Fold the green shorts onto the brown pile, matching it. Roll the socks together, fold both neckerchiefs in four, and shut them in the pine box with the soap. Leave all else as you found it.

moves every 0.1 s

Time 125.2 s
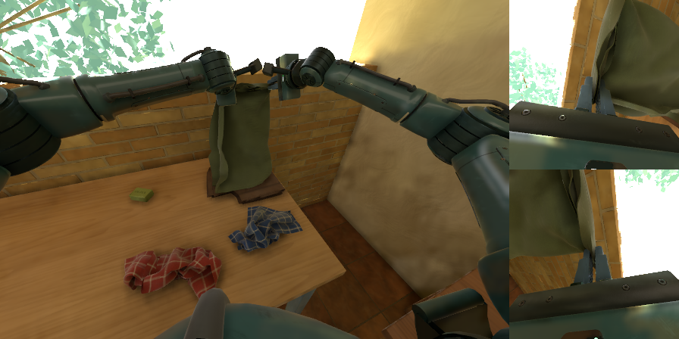C538 R508529412459533585488405530006e586530318 L476529400497533594512594468008e422518298 E488538

R497514515502500501500 L496513514502500501500
R497513513 L496512513502500501500
R497511511502501500500 L496510511502500501500
R498508508 L497507508
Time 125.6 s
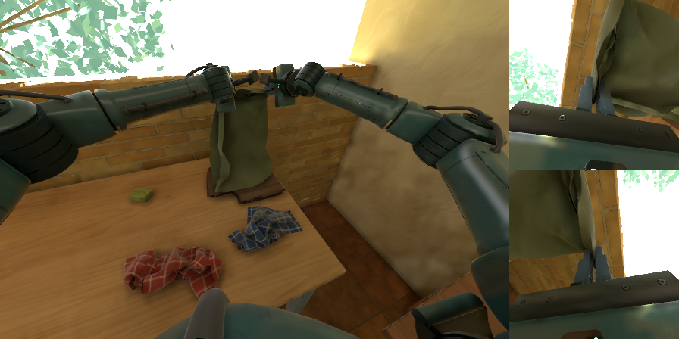C538 R506534418459530586489405528006e583534320 L474534405497530595511595470008e424523299 E488538

R499505506 L498505505
R500502503501500501500 L499502502501499500500
L499500501
hold
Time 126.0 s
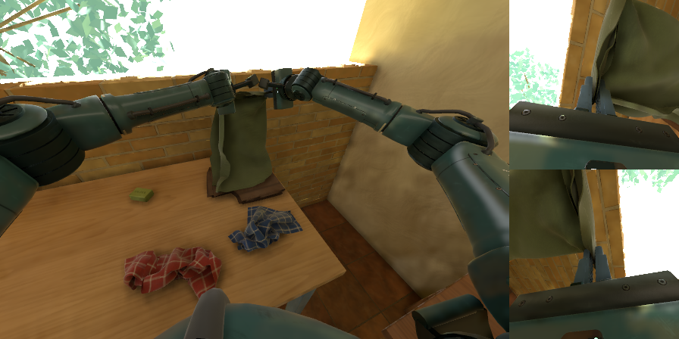C538 R506536419459529586490404527006e582535320 L474536407496530595511595471008e424524300 E488538

hold
hold
hold
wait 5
R500501502 L499501501501500501500
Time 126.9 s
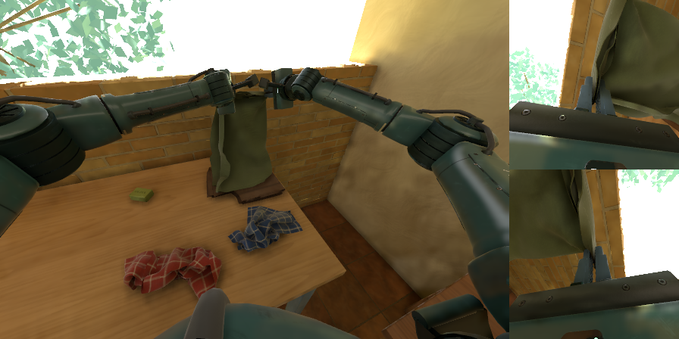C538 R506536419459529586490404527006e582535320 L474536407496529595511595471008e424524300 E488538

R498504505 L497504504
R497508508501500500500 L496508508502500501500
R496510511502500500500 L495510511
R495512513503500501500 L495512512503500501500
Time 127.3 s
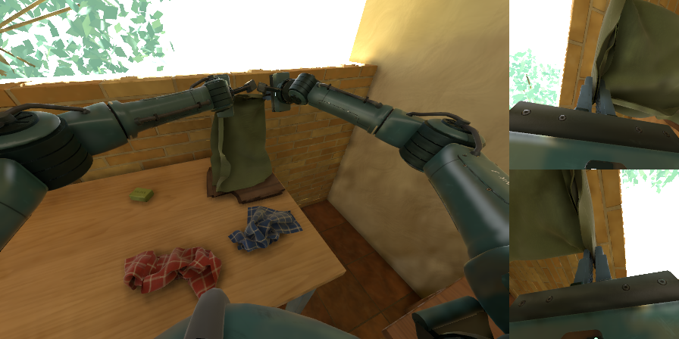C538 R504539423459528587490404526006e579536321 L472539411496527596510596473008e426526300 E488538

R495513514503500501500 L494514513503500501500
R495515514503501501500 L493515514503500501500
R495514515503501501500 L493515514503500501500
R495515515503500501500 L494515514503500501500
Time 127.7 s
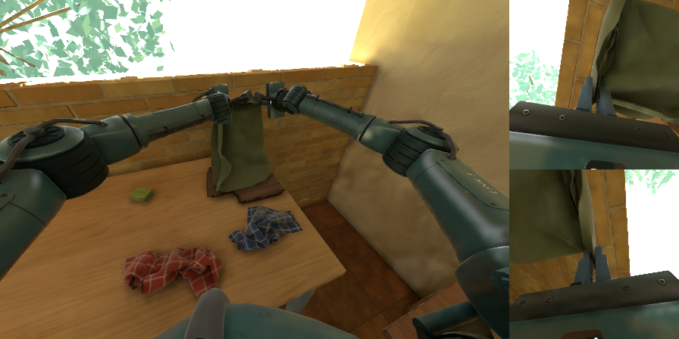C538 R502546429458524588492403522006e574541323 L470546417496524597509597477008e428531301 E488538

R495514515 L494516514503500501500
R495515515502500500500 L493516516
R495515516503501501500 L493516516502499501500
R495515516503501501500 L494516515503499501500
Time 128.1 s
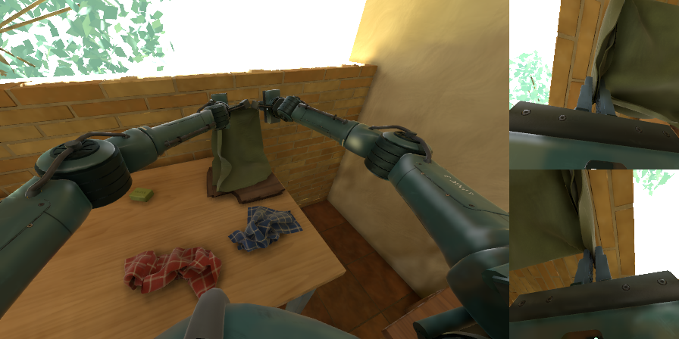C538 R499553436458520588493402519006e566544325 L467553423495521598508598480008e435537302 E488538

R496516514 L494517514503500501500
R497516510502500501500 L495518509502500501500
R498517506 L497518505502500501500
R500517502502500500500 L499518502
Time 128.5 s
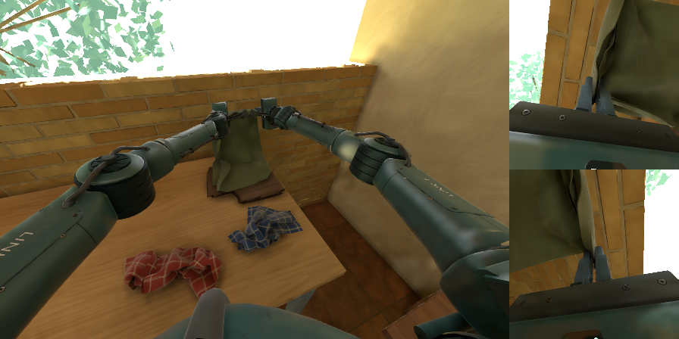C538 R498560440458518589494402517006e560548326 L466560427496518598507598483008e443543302 E488538

R501515500 L500516499
R501513499 L500513498
R501508499 L500509498
R501504499 L500505499
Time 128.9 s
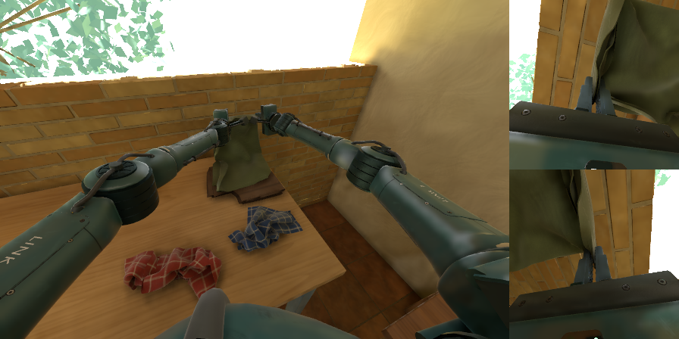C538 R498565439458517589493402516006e559552325 L466565427496517598507598483008e444546302 E488538

hold
hold
R500500500500501500500
hold
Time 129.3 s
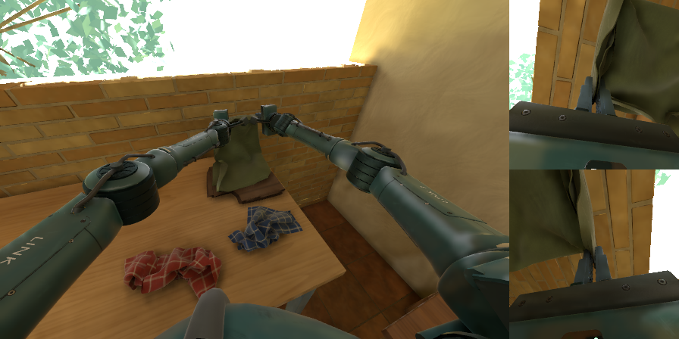C538 R498565439458517589494402516006e559553325 L466565427496518598507598483008e444546302 E488538

hold
hold
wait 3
R501495499500500500500 L500495498
R502490497499500500500 L501489496499500500500
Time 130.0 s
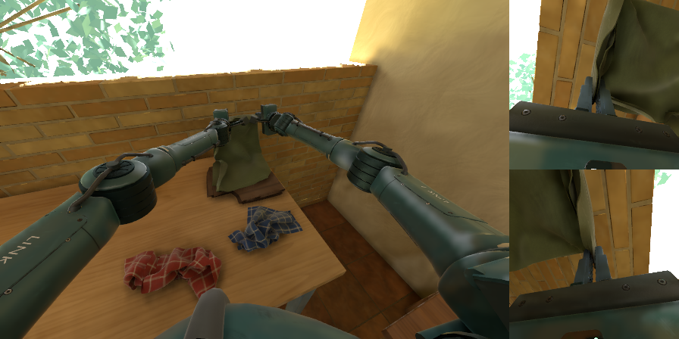C538 R498564439458518589494402517006e560553325 L466564426496518598507598483008e443546302 E488538

R503483494 L501482494
R504478492498500499500 L502477492498500499500e482481502
R504473490497500499500 L503473489498499499500
R505470488497501499500 L503470487497499499500
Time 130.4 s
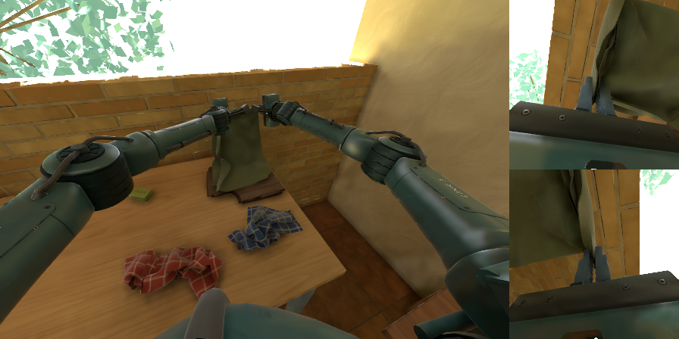C538 R499554435458521588493402520006e565547325 L467554422495521598508598479008e435538302 E488538

R505470486497501498500 L504470486497500499500
R505470485497500498500e517478497 L504470485497500499500
R506471484498500498500e516479497 L504471484498500498500
R506471483498501498500 L505472483498500498500
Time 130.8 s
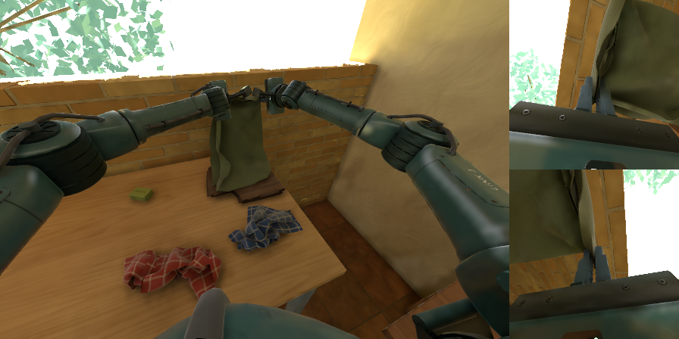C538 R501541428459526587490403524006e572539324 L469541416496525597510596475008e429530301 E488538

R506471482498501497500 L505473482498500497500
R506473481498500497500 L505474481498500497500
R506473481498500497500 L505474480499500497500
R506473480498500497500 L505475479499500498500e489483494
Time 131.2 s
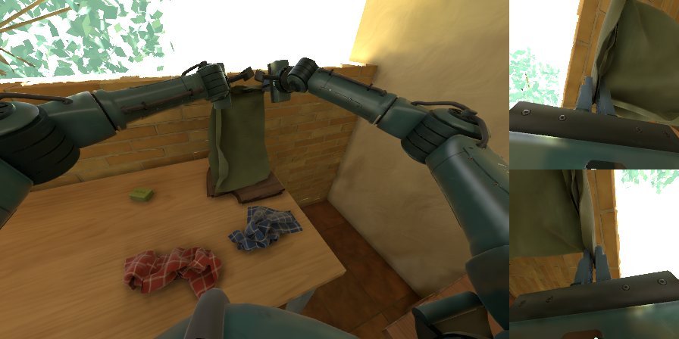C538 R504530420460530587486405527006e578532322 L472531407497528596514595472008e423523299 E488538

R506473478498500497500 L505476479498500497500e490482493
R506473478498501497500 L505476479498500497500e492484494
R506473478498501497500 L505477478498500497500e492485494
R506474478499500497500 L505478478498500497500
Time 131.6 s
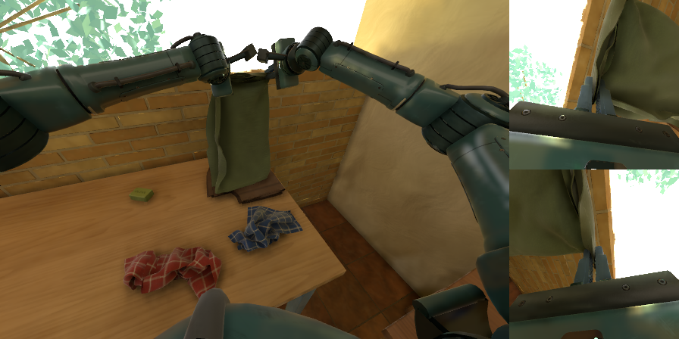C538 R506519410462534586482406529006e583526319 L474521398499531595518593469008e419516297 E488538

R505475477499500497500 L504478477499500497500
R505476477499501496500 L505479477499500497500
R505475476499501496500 L504480476499500496500
R504475476499500496500 L504480476499500496500
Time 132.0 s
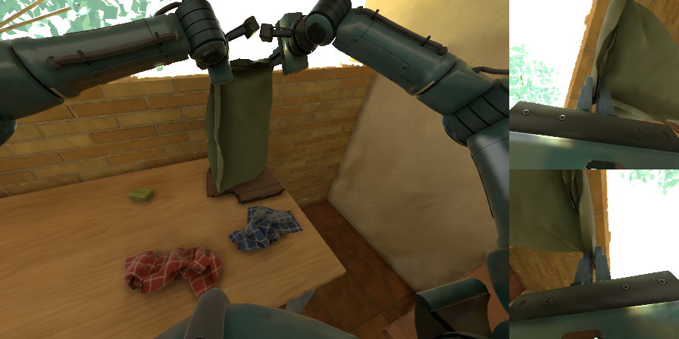C538 R508509400464537585478408531006e586520316 L476512388501533594523592468008e416511294 E488538

R504476475499500496500 L504481475499500496500
R503477475500501496500 L503481475499500496500
R503480477500501496500e503484493 L503484477499500496500e493488491
R503483480499500497500 L502486479500500497500
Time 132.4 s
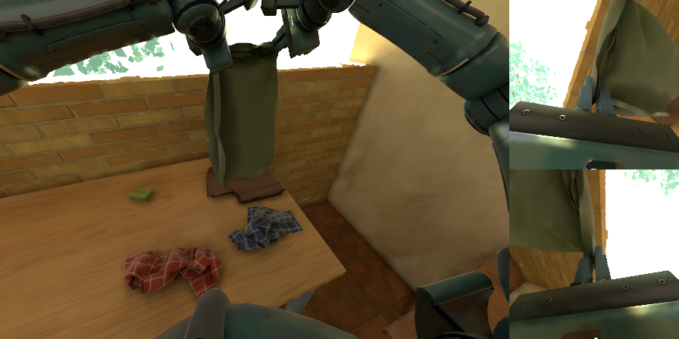C538 R509500390466540585472409532006e587514314 L477505378503534594528590467008e413506291 E488538

R502487484499500497500 L502490484500500498500
R501491489 L501493489500500498500
R500495495 L500497495
hold
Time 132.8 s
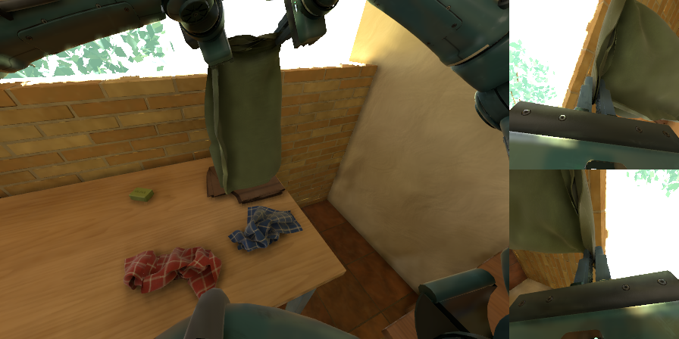C538 R510496386467541585471410532006e588511312 L478502374504534594530589466008e411504289 E488538

hold
hold
hold
hold
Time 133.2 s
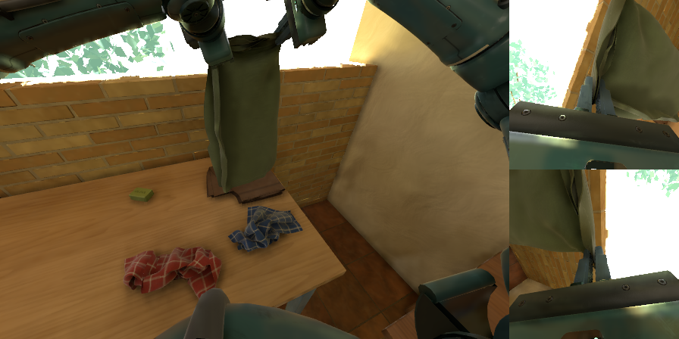C538 R510496386467541585471410532006e588511312 L478502374504534594530589466008e412504289 E488538

hold
hold
R500502496 L499502496
R499505492 L498504491
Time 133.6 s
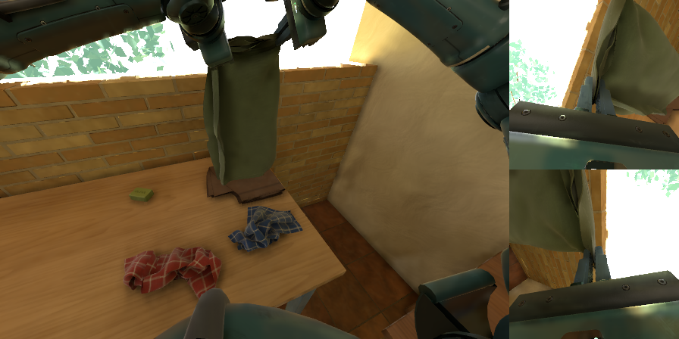C538 R510497385467541585471410532006e588511312 L478503373504534594530589466008e411505289 E488538

R498508488 L497507487499500501500
R498511486500500501500 L497510486
R499515487 L498514487
R499518490499500501500 L499516490500500501500
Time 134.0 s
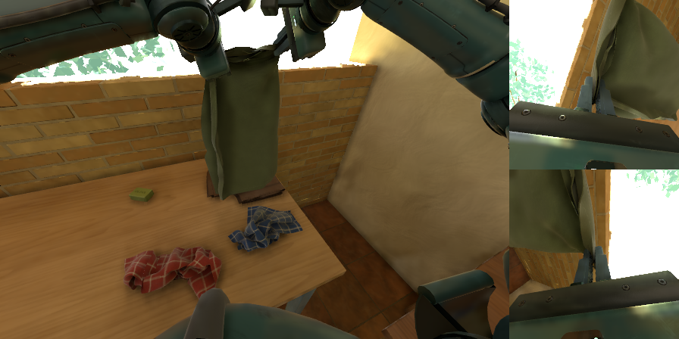C538 R509502380466541585472410532006e591513311 L477508367504535594528589466008e408506288 E488538

R499520497499500501500 L499517497500500502500
R501521503499500502500 L500517503500500503500
R502521508500500503500 L501518507499500503500
R503522510500500503500 L502518510499500503500
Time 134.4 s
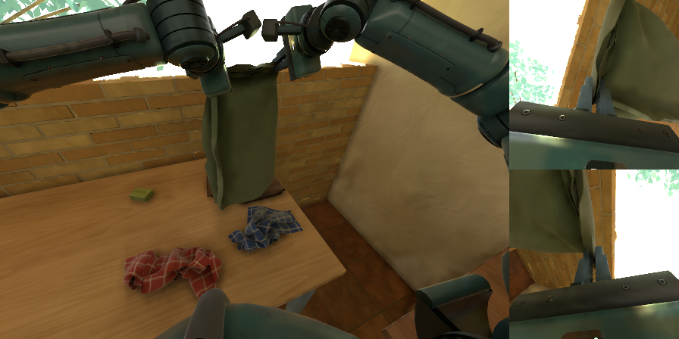C538 R509511381465540584475409533006e593518311 L477516369502536593525590465008e407509289 E488538

R503522512500500503500 L502518512500500503500
R502521513500500503500 L502518513500500503500
R503519514500500503500e503508500 L502515513501500503500e507504505
R503518514500500503500 L502515514501500503500
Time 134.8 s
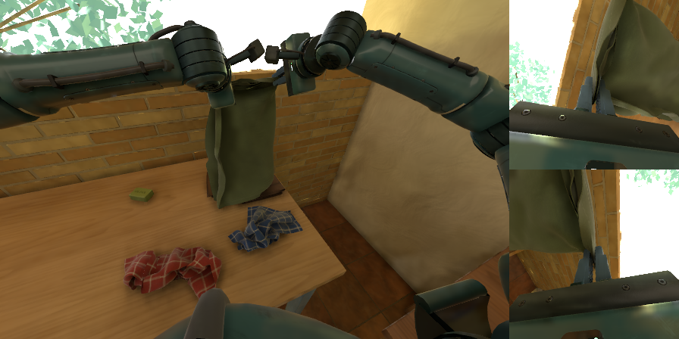C538 R510520387463539584479408533006e595523311 L478523375500535594521592465008e410512291 E488538

R503518515501500502500 L502514515501500503500
R502518517501500502500 L502514516
R502516518501500503500 L501512518501500503500
R502515519501500503500 L501512518501500503500
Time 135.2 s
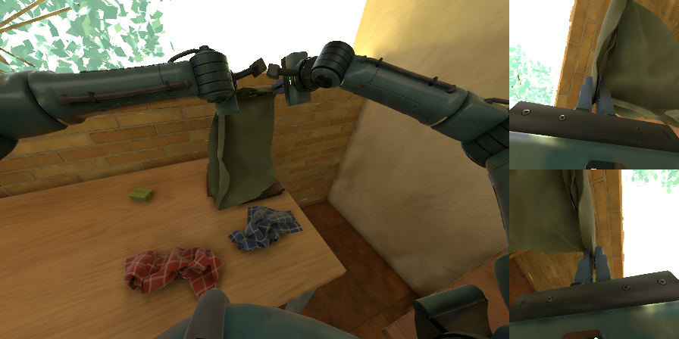C538 R511528395461537585483407532006e596528312 L479529382499535594517593466008e413515294 E488538

R501513519501500503500 L500510519501499503500
R500511520501500503500 L499508520501499503500
R499508520501501502500 L498506520502500503500
R498506521502501502500 L497504520
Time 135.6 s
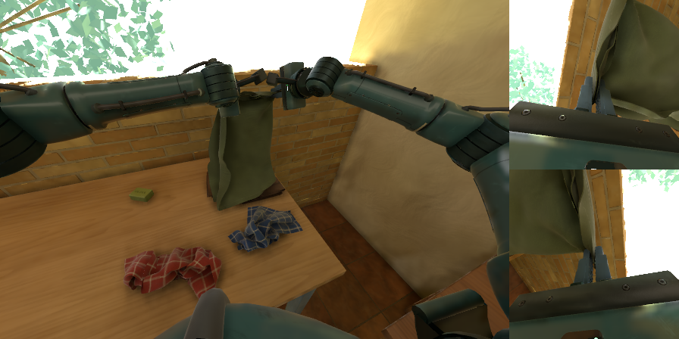C538 R511532403460534585486406531006e593531314 L478533391497533594513594468008e417518297 E488538

R496503523 L495503522502500501500
R496503524502500501500 L495502524502500501500e510503503
R496503524502500501500 L494502524502500502500
R495503524502500501500e486500507 L494501523502500502500
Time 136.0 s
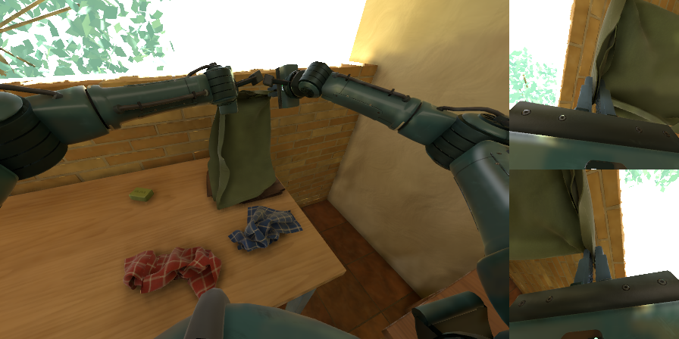C538 R508534414459531586488405529006e587533318 L476534401497531595512595470008e422520298 E488538

R494503522502500501500 L493502522502500501500
R494504520502500501500 L492504520502500501500
R493508518502501502500 L491508518503500501500
R492511517503501502500 L491510517503500502500
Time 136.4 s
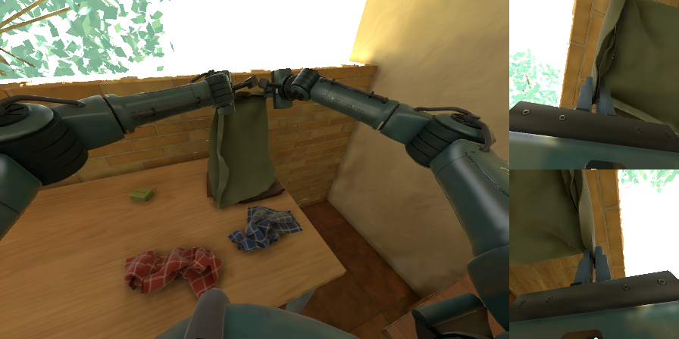C538 R505537422459528587490404527006e581534321 L473537410496528596510596473008e426524300 E488538

R491514516503500501500 L490513516503500502500
R491515515503500501500 L489515514503500501500
R491517514503500501500 L490518514503500501500
R492517514503500501500 L491518514503500501500
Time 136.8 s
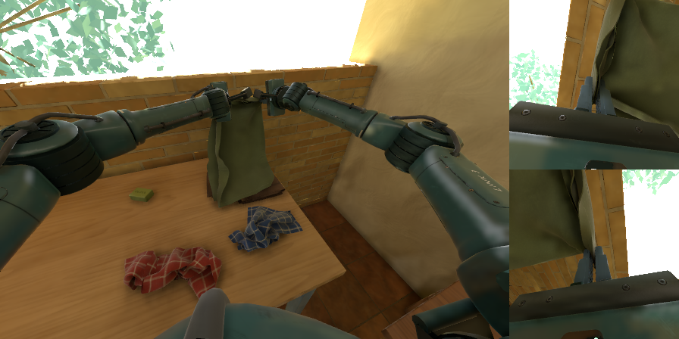C538 R501544429458524587491403523006e574538323 L469544416496524597508597476008e428529301 E488538

R494517515503501501500 L493518514503500501500
R495516514503501501500 L493517514503499501500
R495516514503500501500 L493517514503499501500
R496517514503500501500 L494517513503500501500
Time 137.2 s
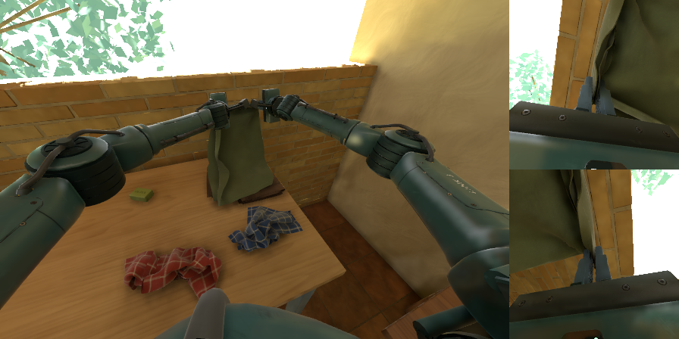C538 R499552435458520588493402519006e567543325 L466552422495520598507598480008e433536302 E488538

R496516513 L495515511503500501500
R497514510502500500500 L495513510
R498509508 L496510507
R499507506501501501500 L498507505501500501500
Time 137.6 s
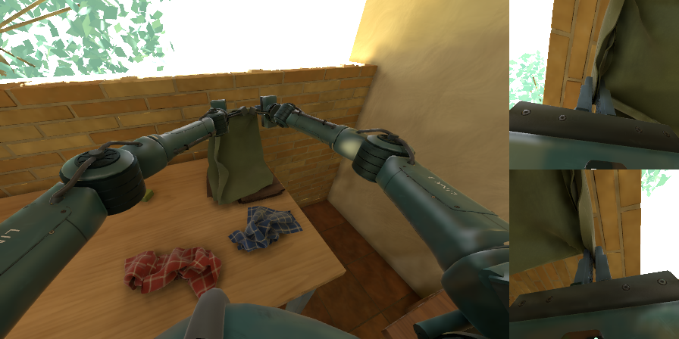C538 R497557439457518589493402517006e560546326 L465557426495518598506598482008e440541302 E488538

R499503503501501501500
L499501501501500500500
L499499500
hold
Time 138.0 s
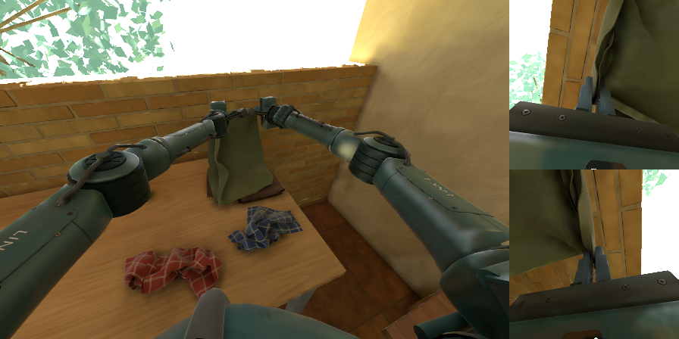C538 R497558439458518589494402517006e559547326 L465558427496518598506598483008e441542302 E488538

hold
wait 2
R501496501 L499496500
R501493501 L500493500
R501489500 L500489500
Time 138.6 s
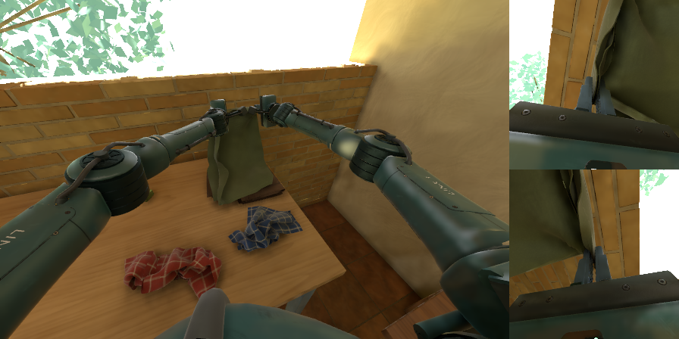C538 R497556439458518589494402517006e559546326 L465556427496518598506598483008e441541302 E488538

R502487500 L500486500
R502484501500500499500 L500484500
R501484501 L500484500500499500500
R501484501 L499484500
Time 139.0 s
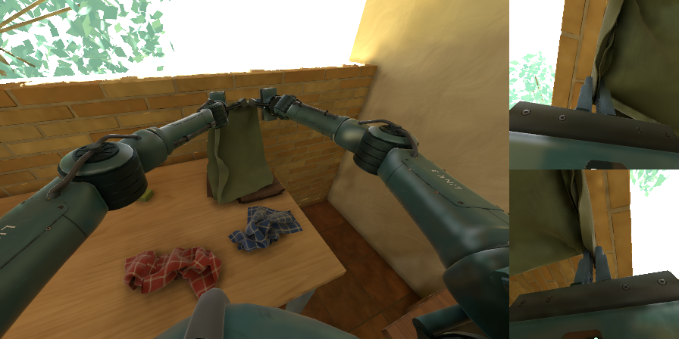C538 R497550439458518589493402517006e560541326 L465550427495518598507598482008e441538303 E488538

R502485501499501500500 L500485500499500500500
R502484501 L500485500
R502485500 L500485500
R502488501 L500488500
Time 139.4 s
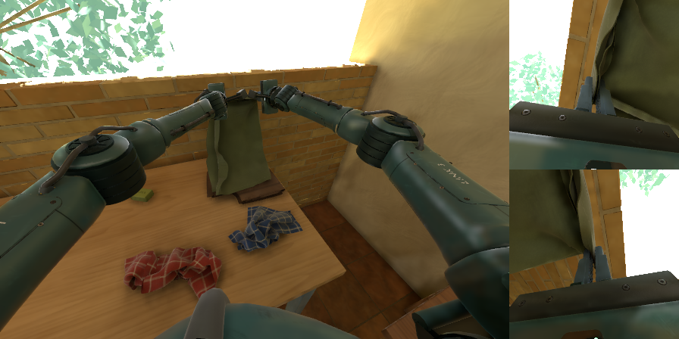C538 R497544439458519589493402518006e560537326 L465544427496519598507598481008e442535302 E488538

R502492501 L500491500
R501496501 L499495500
hold
hold
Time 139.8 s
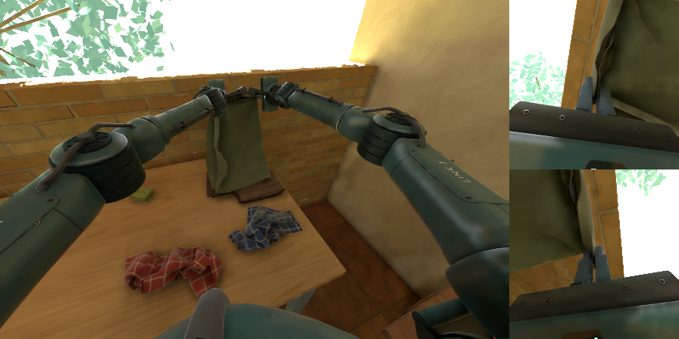C538 R497542439458519589493402518006e560535326 L465542427496519598507598481008e442534302 E488538

hold
hold
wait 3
R501504501 L500504500
R502509501 L500509500500500500500
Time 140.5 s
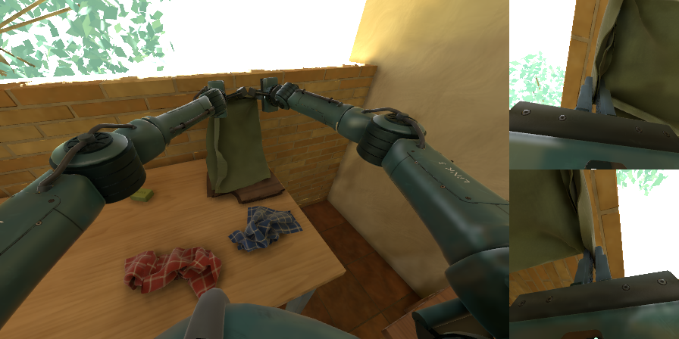C538 R497543439458519589493402518006e560536326 L465543427496519598507598481008e442534302 E488538

R502516501 L500515500
R502520501499500500500 L500519500
R502524500 L500524500500499500500
R502526500 L500526500499499500500
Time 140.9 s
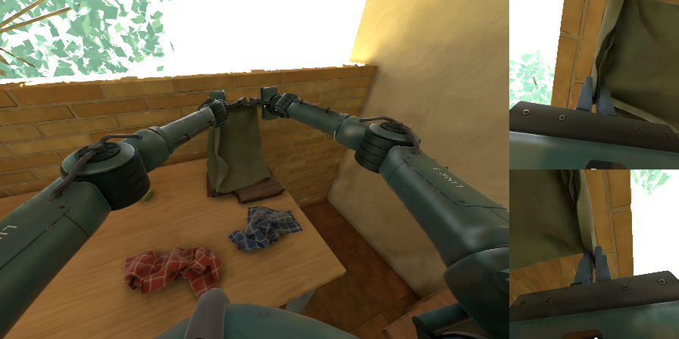C538 R497552439458520588493402519006e560540326 L465552427495520598507598481008e442538302 E488538

R502527500 L501527499499500500500
R502526500499501499500 L501526499
R502525498498501499500 L501525497499500499500
R504524496498500499500 L502524495497500499500e496506500
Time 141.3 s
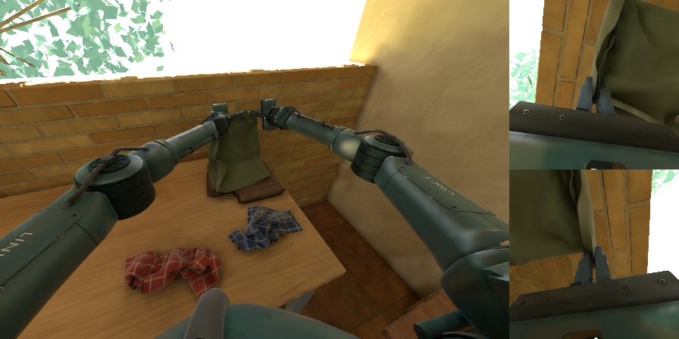C538 R498563439458522588492402521006e560546326 L466562426496522598508597479008e443543302 E488538

R506523491497500499500 L505524490496500499500e488503501
R508522485495500498500 L507522486495500498500
R509521482494500498500e523505494 L507521482494500498500
R509520481494500498500e521504495 L508520481494500498500
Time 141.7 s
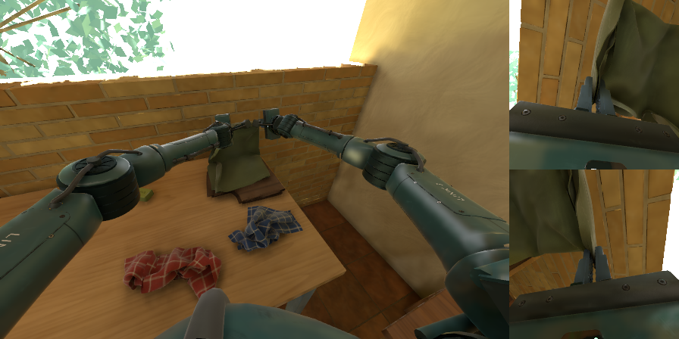C538 R501571433459529586490404527006e567550324 L469571420497529596510595471008e436544302 E488538

R508521481493501497500e519503494 L508520480493500497500
R509521481493501497500e518501495 L508519480492500497500
R509519480493500497500e518499495 L507518480492500497500
R509518479492500497500 L508517480492499497500
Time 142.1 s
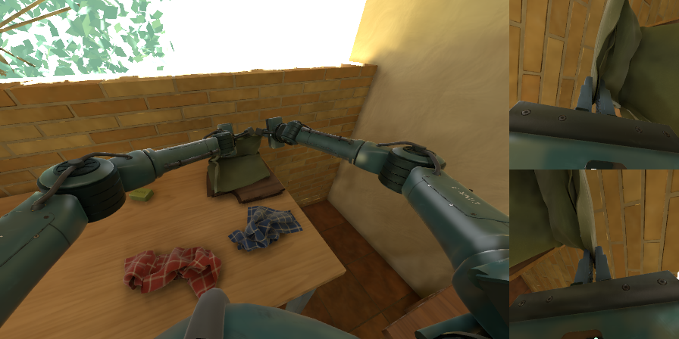C538 R504579424460539583486408537006e575551322 L472579412498539592515591461008e430545302 E488538

R509519479492500497500 L508518480492499497500
R509519480492500497500 L508518480492500498500
R509520480492500497500 L508518480492500498500
R509520480492501497500 L508518481492500497500
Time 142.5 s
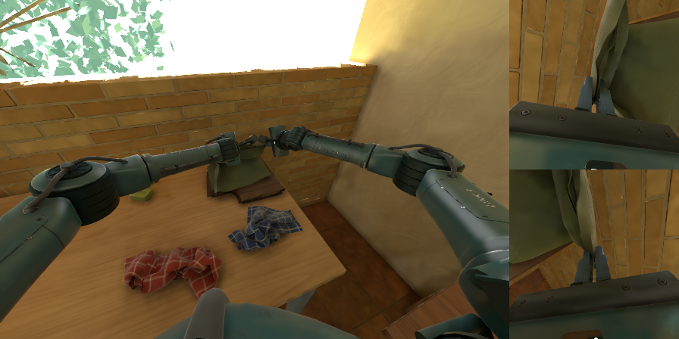C538 R508587416462550578482413547006e581550320 L476587403499550587518585451008e427546301 E488538

R509521480492501496500 L508519481492500497500
R509520481492500497500 L507520481492500497500
R509520481492500497500 L507520481493500497500
R509521481492500497500 L508520482493500497500e496503498
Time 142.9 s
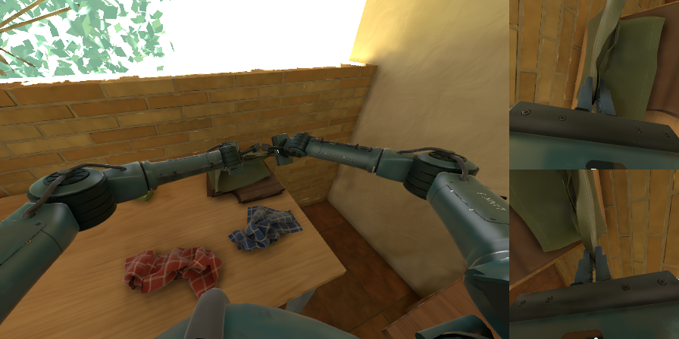C538 R512595408465560572479420556006e585551318 L479596395502559581522579442008e424549300 E488538

R508522481492500496500 L507520482492500497500
R508522482492500497500 L507519482492500497500
R507522482492500497500 L506520482493500497500
R507521482493500497500 L506520483493500498500
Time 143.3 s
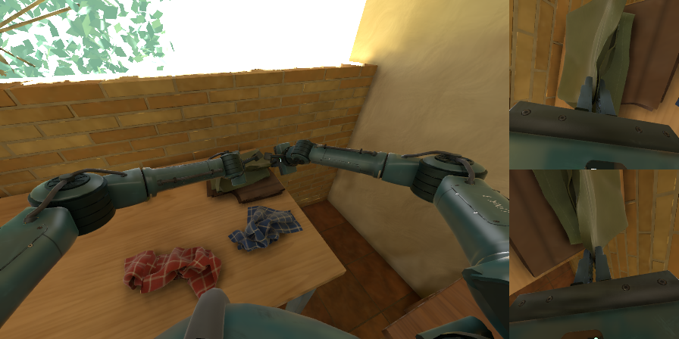C538 R514604400467569565475427564006e588552316 L482604388505567574525571434008e423551300 E488538

R508521482494500497500 L506521483494500498500
R508522483494500498500 L507521484494500498500
R506520485495500498500 L505520485495499498500
R505518488495501498500 L505517487496500499500
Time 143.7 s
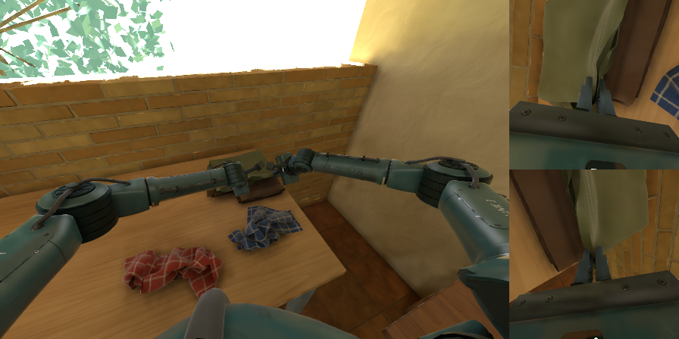C538 R517612394469574560473433569006e591553314 L485613381507572569527565429008e423555299 E488538

R504514491496501498500 L503513490497500499500
R503510493 L502509493497500499500
R502505496499500499500
hold
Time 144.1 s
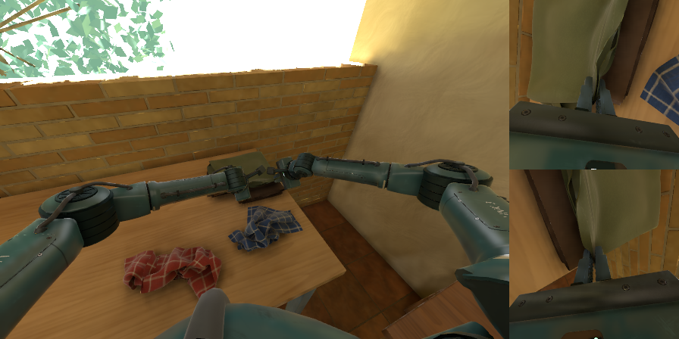C538 R518616391470576557473436571006e591555314 L486616379507574567528563427008e423557298 E488538

L500500500
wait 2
R501500499 L500500498
R502502497 L501501497
R503503495 L502503495
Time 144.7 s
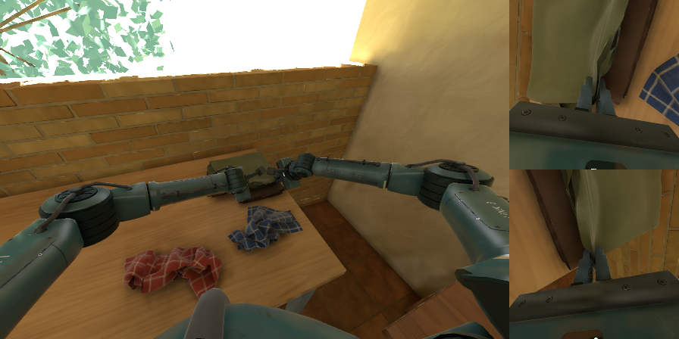C538 R518616391470576557472436571006e592555313 L486616378507574567528563427008e423557298 E488538

R503503494500500500512 L503503494500500500511
R503501494 L503501493e500497501
R502498495500500500528 L502499494500500500520
R502496495 L502496495
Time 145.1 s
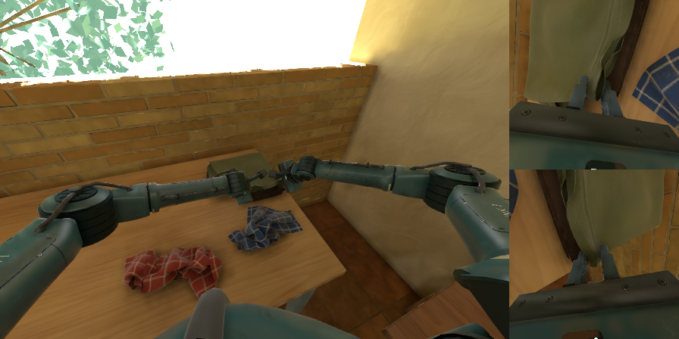C538 R520617388471576557473436571026e594555312 L487617376507574567528563427027e423557298 E488538

R501495494500500500511 L502495495499500500509
R502496494499500500500 L503495494
R502496493498500499500 L503495493499500499500
R503496491498500499500 L503496492498500499500
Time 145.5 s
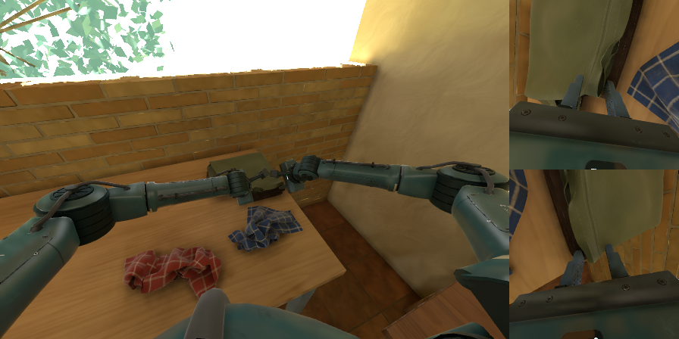C538 R521615386471577556472437572037e595554311 L488615373508575566528562427036e422556298 E488538

R503496490498500499500 L504496490498500499500
R504496489498500499500 L505496489498500499503
R504495488498500500503e508491496 L504496488498500499500
R505496488498500500500e507493496 L504496489498500500500
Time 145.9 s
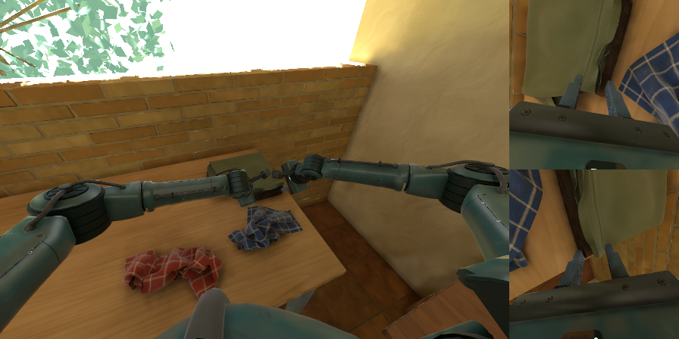C538 R522613381472579554472439574037e598551309 L490613368509577564529559425039e420555298 E488538

R504496490498500499500 L504496489498500500500
R503498491498500499500 L505497491498500499500
R502498493 L503499494
R502499496499500500500 L501499496
